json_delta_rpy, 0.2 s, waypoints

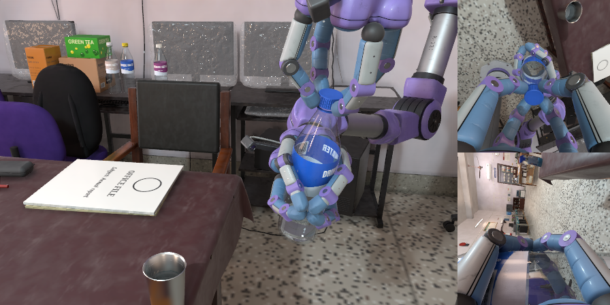R 777 -27 1002, 71 68 -20, -53 32 -78, 8, tips 0 -12 170, 10 -1 169, -2 15 168, -11 2 167. L 741 -33 1165, -8 -24 -97, 91 -40 2, 27, tips 0 24 176, 23 -4 176, -4 -23 177, -23 2 177. Camera 1147 317 1307, -52 -76 -39, -82 57 -1

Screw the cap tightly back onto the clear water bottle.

{"right": {"position": {"x": -0.5, "y": 0.1, "z": 0.6}, "rotation": {"roll": -0.3, "pitch": 0.2, "yaw": 0.3}, "grip": 0.00, "thumb": {"thumb_x": 0.0, "thumb_y": 10.9, "thumb_z": -6.0}, "index": {"index_x": -17.0, "index_y": -0.2, "index_z": -10.2}, "middle": {"middle_x": 2.0, "middle_y": -12.5, "middle_z": -6.3}, "ring": {"ring_x": 11.8, "ring_y": -3.6, "ring_z": -6.6}}, "left": {"position": {"x": 0.0, "y": 0.0, "z": -1.0}, "rotation": {"roll": -0.8, "pitch": -2.4, "yaw": -9.5}, "grip": 0.06, "thumb": {"thumb_x": -1.0, "thumb_y": -7.0, "thumb_z": -4.0}, "index": {"index_x": -14.0, "index_y": 4.6, "index_z": -7.0}, "middle": {"middle_x": 7.0, "middle_y": 14.0, "middle_z": -8.0}, "ring": {"ring_x": 13.0, "ring_y": -7.0, "ring_z": -6.0}}}
